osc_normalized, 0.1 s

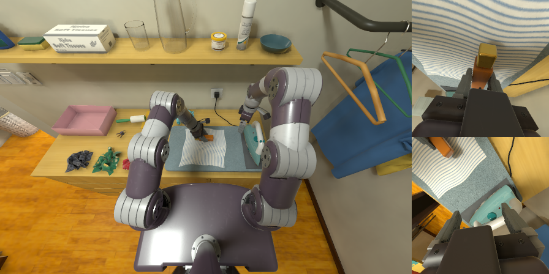R 488 -213 1113, 0 0 -100, 87 -50 0, 94. L 498 3 959, -2 -48 -88, 100 -5 1, 38. Base. Head 0 57. Camera 14 0 1722, 54 0 -84, 0 -100 0

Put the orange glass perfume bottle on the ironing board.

[0.000, 0.000, 0.000, 0.000, 0.000, 0.000, -1.00, -0.005, -0.001, -0.015, 0.000, 0.000, 0.000, 1.00, 0.000, 0.000, 0.000, 0.000, 0.000]
